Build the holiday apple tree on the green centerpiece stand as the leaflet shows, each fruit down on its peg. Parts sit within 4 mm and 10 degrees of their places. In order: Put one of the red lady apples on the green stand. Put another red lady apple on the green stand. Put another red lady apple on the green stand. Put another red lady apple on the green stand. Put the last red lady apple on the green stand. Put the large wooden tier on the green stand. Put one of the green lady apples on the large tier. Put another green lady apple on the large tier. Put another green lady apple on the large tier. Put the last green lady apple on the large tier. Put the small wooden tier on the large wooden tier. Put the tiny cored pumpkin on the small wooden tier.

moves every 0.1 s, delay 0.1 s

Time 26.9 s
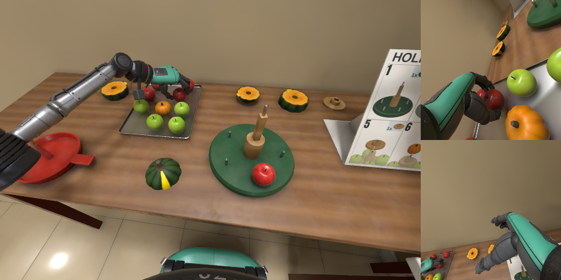C551 R596496339432563537546498589096t515488623i521606624m504606625r487607622l472604602e625533247 L468595385515593534409527469046t515483624i524422626m507422625r490459558l479460553e406558287 E504544

L517476487r500499499l500499499
L526474481500501500500
L533474477
L540476475500502500500r499499499
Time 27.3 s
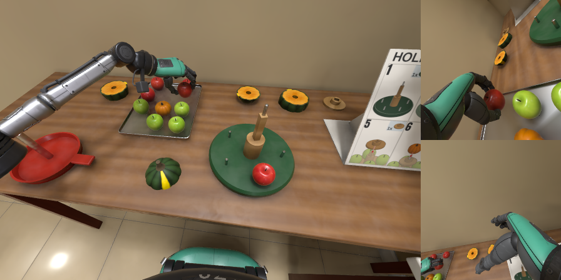C551 R596496339432563537546498589096t515488623i521606624m504606625r487607622l472604602e625533247 L476585379515593534409527469046t515483624i524422626m507422625r490458557l478459551e403554286 E504544

L544477476
L546478478500502500500
L547478480e515490513
L548479480500501500500
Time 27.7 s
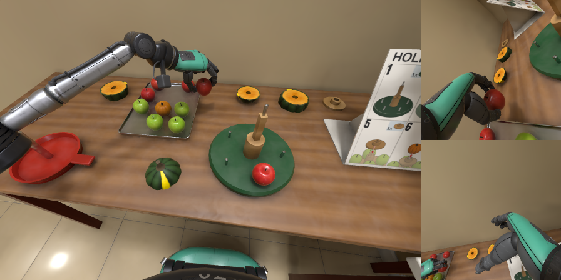C551 R596496339432563537546498589096t515488623i521606624m504606625r487607622l472604602e625533247 L495576369516593534408526471046t515483624i524422626m507422625r490458556l478458551e406552289 E504544

L548479480500501500500
L547481480500502500500
L547481479
L546482476
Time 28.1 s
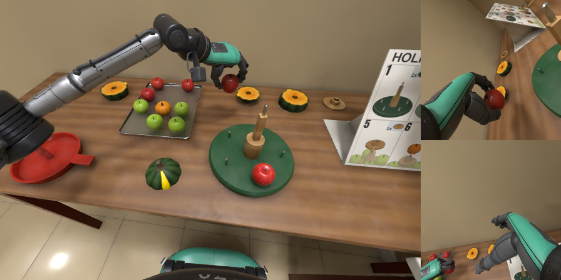C551 R596496339432563537546498589096t515488623i521606624m504606625r487607622l472604602e625533247 L516568361516593534407526473046t515483624i524422626m507422625r490458556l478458551e415548295 E504544

L544483472500501500500
L542484469e524490510
L538487464500501500500
L533489460500502499500
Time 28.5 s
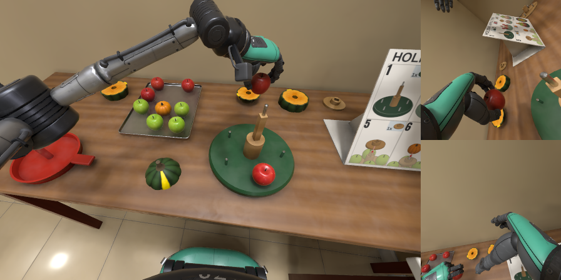C551 R596496339432563537546498589096t515488623i521606624m504606625r487607622l472604602e625533247 L535561349517593534407526474046t515483624i524422626m507422625r490458556l478458551e426545300 E504544

L527492455
L521495451500501500500
L516500451500501500500
L511506455500501500500
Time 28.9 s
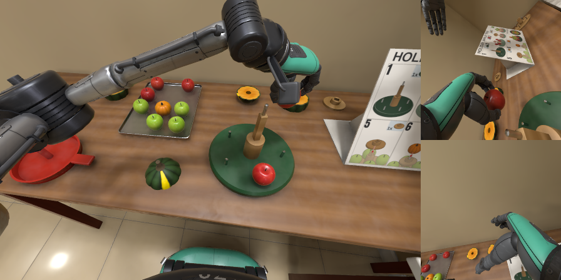C551 R596496339432563537546498589096t515488623i521606624m504606625r487607622l472604602e625533247 L546558329518593533407527476046t515483624i524422626m507422625r490458556l478458551e434544302 E504544

L507515463e504506499
L503522473500501500500
L501529483
L500534492499501500500
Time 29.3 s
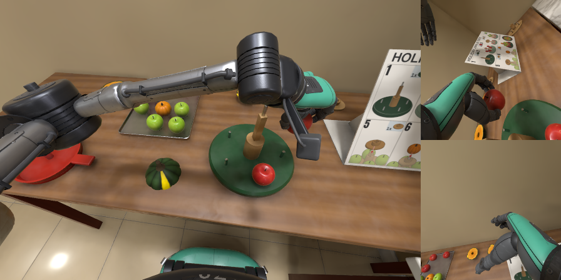C551 R596496339432563537546498589096t515488623i521606624m504606625r487607622l472604602e625533247 L549566315518592533407527477046t515483624i524422626m507422625r490458556l478458551e435547302 E504544

L500533498
L500528500
L500521500
L500514500
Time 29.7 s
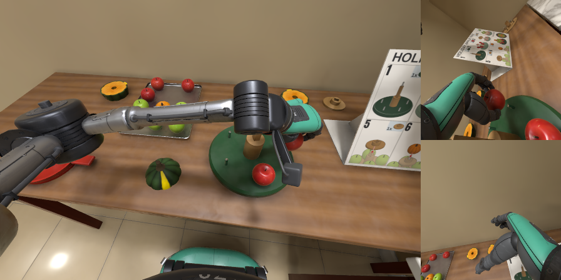C551 R596496339432563537546498589096t515488623i521606624m504606625r487607622l472604602e625533247 L549579314518593533406527477046t515483624i524422626m507422625r490458556l478458551e434554299 E504544

L500508500
L500503500
hold
hold
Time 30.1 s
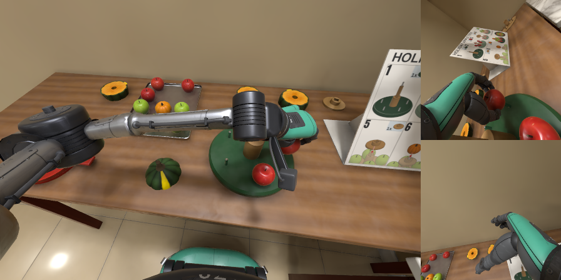C551 R596496339432563537546498589096t515488623i521606624m504606625r487607622l472604602e625533247 L549582314518593533406527477046t515483624i524422626m507422625r490458556l478458551e434557299 E504544

hold
L500501499502500500500
L500503500503500499500
L500504500
L500504500502500499500
L500505500
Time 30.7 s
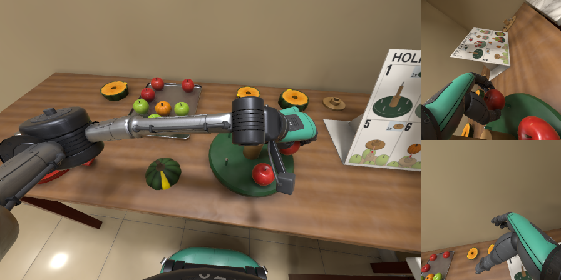C551 R596496339432563537546498589096t515488623i521606624m504606625r487607622l472604602e625533247 L549583314519592535407528478046t515483624i524422626m507422625r490458556l478458551e433558298 E504544

L500505500
L500505500
L500505500
L500505500
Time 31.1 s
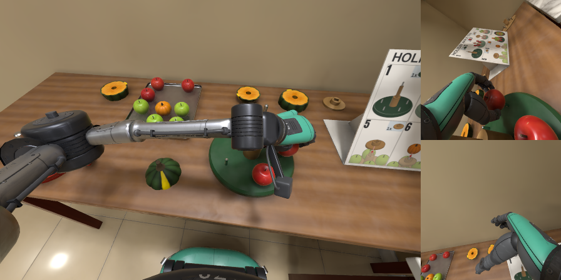C551 R596496339432563537546498589096t515488623i521606624m504606625r487607622l472604602e625533247 L549586314520591536407529478046t516483624i524422626m507422625r490458556l478458551e433559298 E504544

L500505500e499500500
L500505499e499500500
L500504500
L500505500
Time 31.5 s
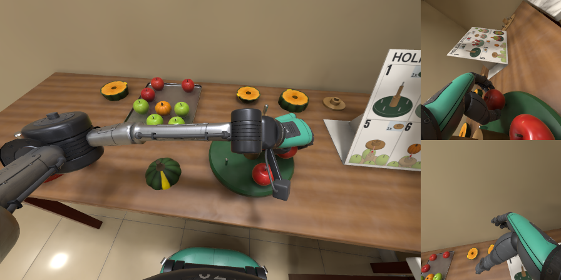C551 R596496339432563537546498589096t515488623i521606624m504606625r487607622l472604602e625533247 L549588314520591536407529478046t516483624i524422626m507422625r490458556l478458551e433560297 E504544

L499505500
L499505499
L500504500
L500504500
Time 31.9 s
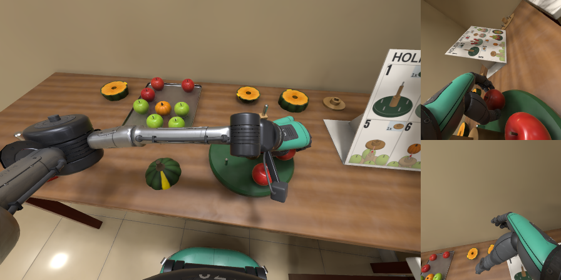C551 R596496339432563537546498589096t515488623i521606624m504606625r487607622l472604602e625533247 L549590314519591536407529478046t516483624i524422626m507422625r490458556l478458551e433561297 E504544

L500503500
L500502500
hold
hold
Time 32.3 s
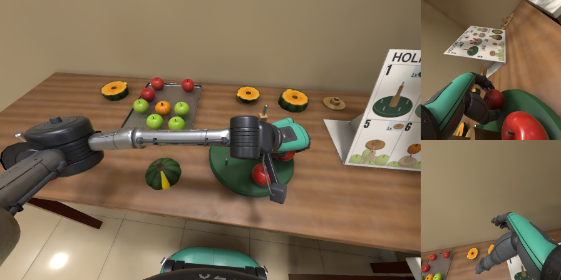C551 R596496339432563537546498589096t515488623i521606624m504606625r487607622l472604602e625533247 L549591314520591536407529478046t515483624i524422626m507422626r490458556l478458551e433561296 E504544

L500500500t501493499i500503500m500504499
L500499500t501500500i500501500m500501500
Lt500501500i500499500m500499500
L500499499t500501500i500498500m500498500
L500498499t500501500i500498500m500498500
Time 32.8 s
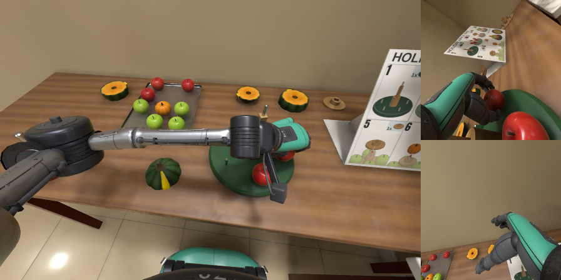C551 R596496339432563537546498589096t515488623i521606624m504606625r487607622l472604602e625533247 L549591314519591536407529478049t515485624i524421626m507421626r490458556l478458551e433561296 E504544

L500496500t500502500i500497500m500497500
L500493500t500508500i500493500m500493500r500500503l500501502
L500488500m500494500r500501504l501503503
L500479500t500505500r501503504l501502505
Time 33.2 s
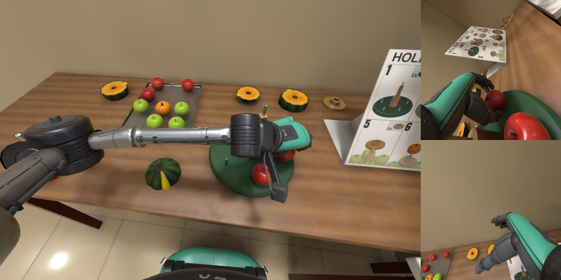C551 R596496339432563537546498589096t515488623i521606624m504606625r487607622l472604602e625533247 L549590314520591536407529478056t515488625i524417626m507417626r490458557l478459552e433561297 E504544

L499470500r500501505l500501503
L499461500499498499500i499500500r500500504l500500502e503480508
L498456500499496499500t500503500i499497500m500497500r500499503l500500502
L492454500498492499500r500500502l501500502
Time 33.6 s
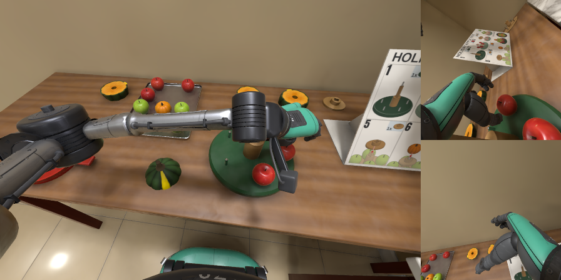C551 R596496339432563537546498589096t515488623i521606624m504606625r487607622l472604602e625533247 L549578314520591536407529477065t515493624i524413626m507413626r490460563l478461556e434555299 E504544

L484456501497488498500r500500502
L472462504497484496500l501500502
L461468506496481496500
L452475510496479496500l500500501e472491496
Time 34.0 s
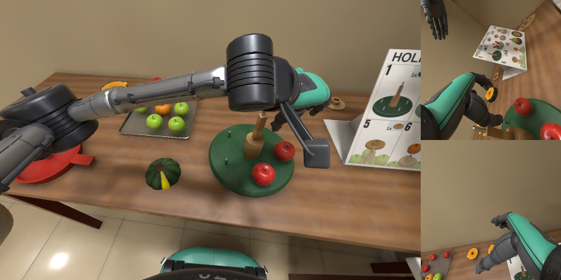C551 R596496339431563537546498589096t515488623i521606624m504606625r487607622l472604602e625533247 L542559315517592536413532461070t515495625i523411626m507410626r490459565l479461559e432548301 E504544

L446481514496478495500e466493492
L444489518496477495500e462498488
L444495522496477495500e462500484
L446501527496478495500
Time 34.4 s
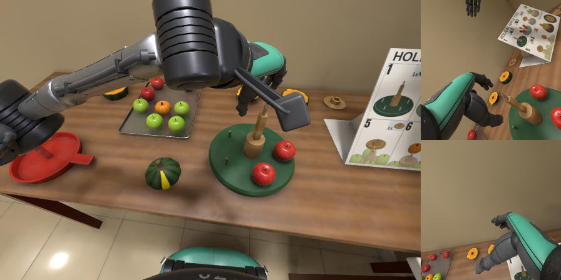C551 R596495339432563537546498589096t515488623i521606624m504606625r487607622l472604602e625533247 L520550320514593535433535434070t515496625i523410626m507410626r490459566l479461560e418546297 E504544

L448507531497478495500
L450512534497478495500
L452516535497478495500
L455519537498478494500
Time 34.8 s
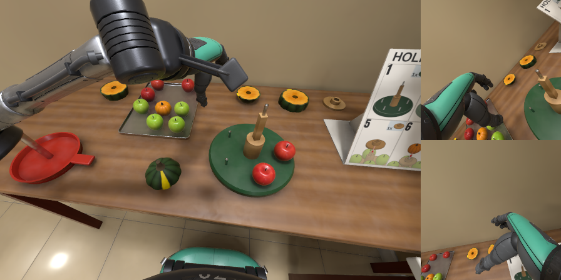C551 R596495339432563537546498589096t515488623i521606624m504606625r487607622l472604602e625533247 L498553333510593534461536415070t515496625i523410626m507410626r490459566l479461560e404548289 E504544

L457521538498478494500e483504483
L458523538498478494500e487503486
L459524538499478494500
L460526539499479494500
